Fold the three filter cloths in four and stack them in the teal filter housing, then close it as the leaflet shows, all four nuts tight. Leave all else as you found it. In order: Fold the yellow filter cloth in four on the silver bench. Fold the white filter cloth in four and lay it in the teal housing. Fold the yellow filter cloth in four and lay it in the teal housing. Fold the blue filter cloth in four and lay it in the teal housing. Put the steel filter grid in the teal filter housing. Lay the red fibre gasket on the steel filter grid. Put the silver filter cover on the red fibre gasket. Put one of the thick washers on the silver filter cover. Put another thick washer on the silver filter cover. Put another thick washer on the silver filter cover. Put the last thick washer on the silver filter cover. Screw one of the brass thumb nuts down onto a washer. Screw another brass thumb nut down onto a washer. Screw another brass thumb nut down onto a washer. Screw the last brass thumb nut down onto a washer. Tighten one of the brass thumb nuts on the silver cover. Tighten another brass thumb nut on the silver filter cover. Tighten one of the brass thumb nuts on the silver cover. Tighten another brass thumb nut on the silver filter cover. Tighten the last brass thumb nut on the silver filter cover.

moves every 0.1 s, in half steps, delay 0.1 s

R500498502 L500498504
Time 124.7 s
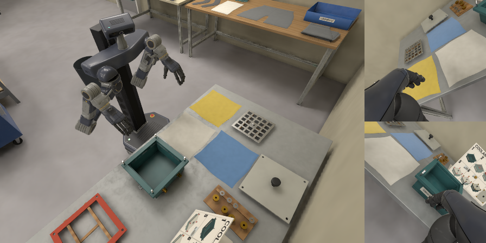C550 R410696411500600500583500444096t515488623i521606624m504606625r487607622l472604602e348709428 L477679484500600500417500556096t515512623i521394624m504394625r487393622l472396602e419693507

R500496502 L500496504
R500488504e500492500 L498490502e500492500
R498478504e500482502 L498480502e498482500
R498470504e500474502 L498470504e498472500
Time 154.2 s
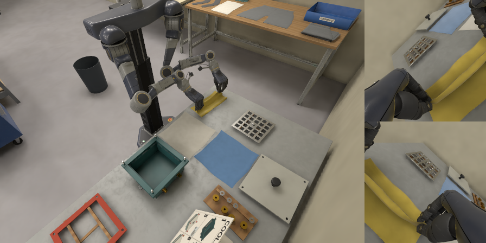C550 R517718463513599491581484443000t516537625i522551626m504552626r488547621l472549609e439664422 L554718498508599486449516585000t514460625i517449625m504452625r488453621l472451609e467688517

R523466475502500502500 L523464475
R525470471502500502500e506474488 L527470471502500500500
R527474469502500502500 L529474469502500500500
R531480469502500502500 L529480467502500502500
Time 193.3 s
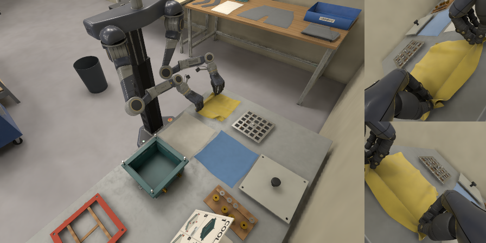C550 R517724466514599494589484457000t514540625i518552626m504550625r487547621l472549609e428676427 L548724499506599486460515590000t516460625i521448626m505450627r487453622l472451609e464690522

hold
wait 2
Rt503522491i502486495m500496498r500502501l500502500 Lt502478491i499514495m500507496r500498500l500498500
Rt502506496i502498499m500507500r499512502l498510502 Lt500494496i500501499m499495498r499488501l498492501
Rt500486499i503517500m500520501r499522501l498521501 Lt499514499i500484500m499477501r499478501l499476501
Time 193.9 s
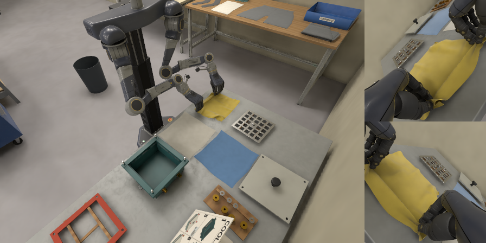C550 R516724467514599494589485456000t515540625i518552626m504550625r487547621l472549609e428676427 L548725500505599487459514590000t516461625i521448626m504450627r487453622l472451609e464690522

R496504502500498502500t499478499i501523500m500525501r500523501l500522500 Lt499522499i500477499m500476499r500478500l500475500
R496502502t499477500i501523499m500517500r501514499l502518499 Lt500524500i499480499m501484499r501486499l502482499
Rt500488500i500513499m500509499r501510499l502510499 Lt500513500i500488499m501492498r501490499l502492499
Ri500504499l501506499 Lt500504500i500496500l501496499
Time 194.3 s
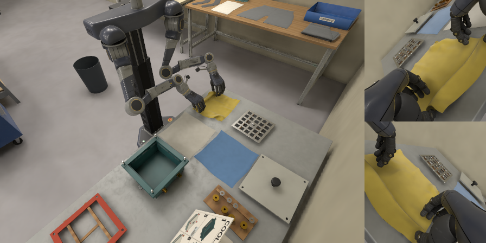C550 R516725467513599494589486457037t515521624i521572626m504573626r487571623l471573610e428676427 L548725501505599487459514590037t515479624i521428626m504428626r487429622l471425610e464690522

hold
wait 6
R500500502
hold
hold
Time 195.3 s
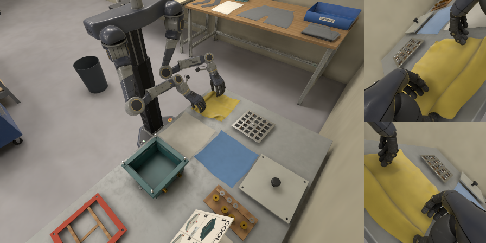C550 R516725467513599494589486457044t515517624i521576625m504576625r487577622l472579609e428676427 L548725501505599487459514590045t515483624i521423626m504424625r487423621l472421609e464690522

hold
R500488500e506492494 L500488500
R500476498e508488492 L500476500
R502468496e508486492 L504468500
R504466494 L510466498
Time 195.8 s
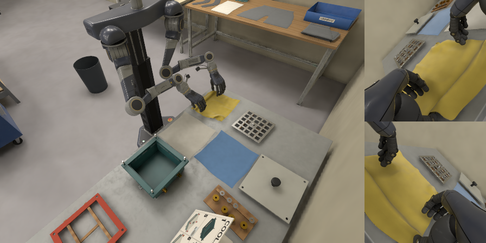C550 R516722466513599494589486457044t515517624i521576625m504576625r487577622l472579609e429674426 L548722500505599487459514590045t515483624i521423626m504424625r487423621l472421609e464690522

R511474486500502502500 L516476491502500500500
R517488479502502504500 L521488485502496502500
R525494471502504506500 L529494477506492504500
R533496463504506508500 L537494469508490504500
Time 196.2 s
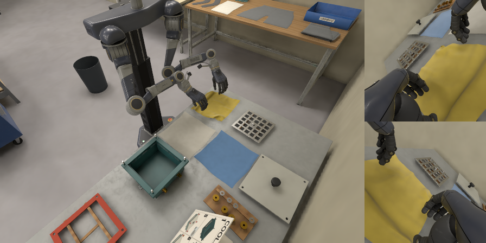C550 R518717464511599494589487456044t515517624i521576625m504576625r487577622l472579609e430672425 L551717499505599488459513590045t515483624i521423626m504424625r487423621l472421609e469691522

R536496461506506510500e528476493 L541496464510488506500
R536496461506506510500e530474493 L541496464510488506500
R531496467504504510500 L535496471508490504500
R523498477504504508500 L525496479506492502500
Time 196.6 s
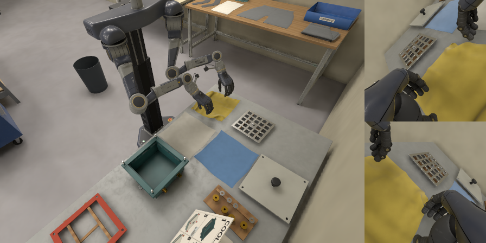C550 R525717456505600498588495452044t515517624i521576625m504576625r487577622l472579609e436667423 L559717492501600496451504587045t515483624i521423626m504424625r487423621l472421609e477688514

R512496490 L512496490504494500500
L502498498
hold
hold
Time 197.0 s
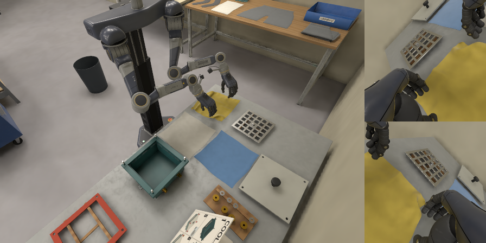C550 R529716452500600500587500450044t515517624i521576625m504576625r487577622l472579609e438666423 L564716488500600500446500584045t515483624i521423626m504424625r487423621l472421609e480686511

hold
hold
L498500500
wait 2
L498500502
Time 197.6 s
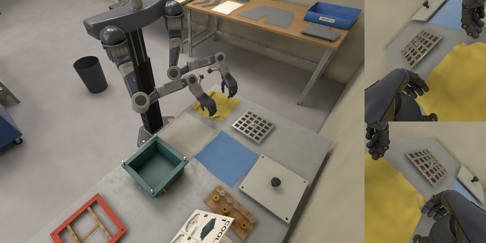C550 R529716452500600500587500450044t515517624i521576625m504576625r487577622l472579609e438666423 L564716488500600500447500584045t515483624i521423626m504424625r487423621l472421609e479686511

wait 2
R496504504 L496502504
R494510508 L492508510
R493516514 L489516518
R489520520500502500500 L487522523500498500500
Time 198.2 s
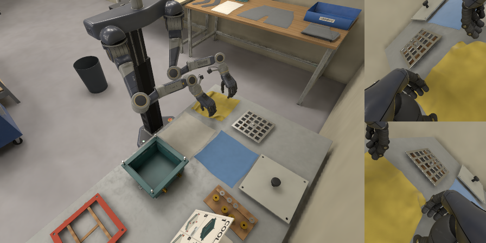C550 R529718452500600500587500450044t515517624i521576625m504576625r487577622l472579609e438667424 L563718489500600500446500584045t515483624i521423626m504424625r487423621l472421609e479687512

R487524525 L485524525e483510517
R489524522 L483522525
R493518516 L487516519
R494510510498502500500 L492512512500498500500
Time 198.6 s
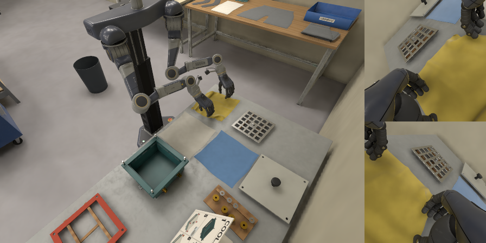C550 R527723457500600500586500449044t515517624i521576625m504576625r487577622l472579609e437670426 L560723494500600500446500584045t515483624i521423626m504424625r487423621l472421609e475690517

R496504506 L496506508
hold
R498500500
hold
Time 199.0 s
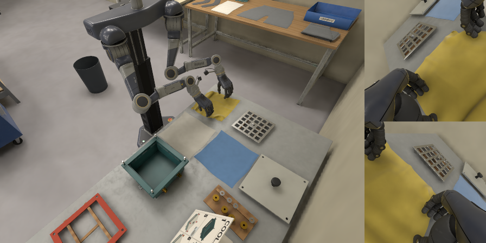C550 R526724458500600500586500449044t515517624i521576625m504576625r487577622l472579609e438671427 L560724496500600500445500583045t515483624i521423626m504424625r487423621l472421609e474691519

L498500500
R498504502 L498506500
R498510502 L498514500
R498510502 L498518502
R498508500 L498518502
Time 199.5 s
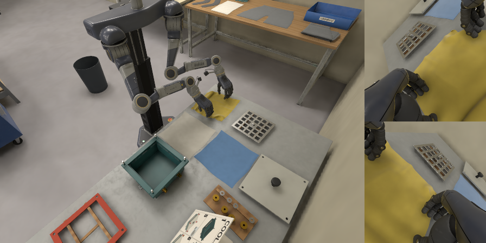C550 R526726458500600499586500449044t515517624i521576625m504576625r487577622l472579609e437671427 L560726495500600500445500583045t515483624i521423626m504424625r487423621l472421609e473691519

L498516502t500499500
R500502500 L498512502
R502504502 L500510502
R502504502 L500508502i500501500
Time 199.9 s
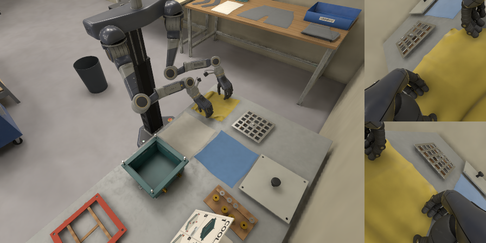C550 R526727458500600500586500449044t515517624i521576625m504576625r487577622l472579609e437672428 L559727495500600500445501583044t514483624i521423625m504424625r487423621l472421609e473691520

L498506502
Lt501499501
Rt501501500
hold
Rt501502500
Rm501500501
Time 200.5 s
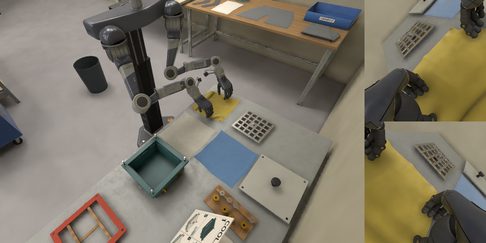C550 R526727458500600500586500449044t515517624i521576625m504576625r487577622l472579609e437672428 L559727495500600500445500583044t514482625i521424625m504424625r487423621l472421609e473691520

Rt501505500i500496500m500497500r500495500l500495500 Lt501495500i500505500m500503501r500504500l500505500
R498506502t500505500m500496500 L500506502t501494500m500504501r500505500
Rt500505500i500496500m500495500r500494500l500495500 Li500505500m500505500r500505500l500506500
Ri500496500m500496500r500494500l500495500 Lt500494500i500505500m500505500r500505500l500505500
R500506500t500504500i500496500m500496500r500494500l500495500 Lt500494500i500505500m500505500r500505500l500505500
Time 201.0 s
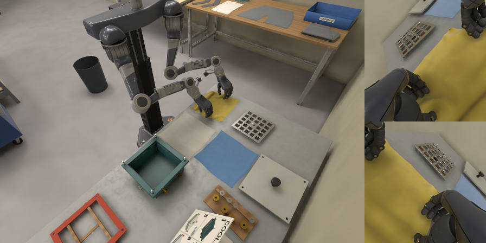C550 R526727458500600500586500449036t515520624i521572625m504571625r487571622l472573609e437672428 L559727496500600500445500583035t515479625i521429625m504429625r488429621l472427609e473691520

Rt500504500i500496500m500496500r500494500l500495500 Li500505500m500505500r500505500l500505500
Rt500504500i500496500m500496500r500494500l500495500 L500504500t501494500i500505500m499505500r500505500l500505500
R498504500t501505500i500496500m500496500r500494500l500495500 Lt501494500i500505500m499505500r500505500l500505500
Rt501505500i500496500m500496500r500494500l500495500 Lt501494500i500505500m500505500r500505500l500505500
